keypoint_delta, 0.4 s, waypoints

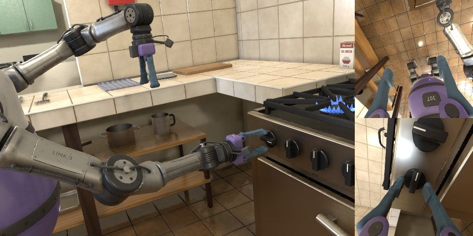R 232 375 918, 92 0 39, 0 100 0, 44. L -110 143 963, 0 100 0, 39 0 -92, 100. Camera 1196, -3 27 96, 99 12 0

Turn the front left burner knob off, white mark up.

R510500502500537500500463500 L500500500
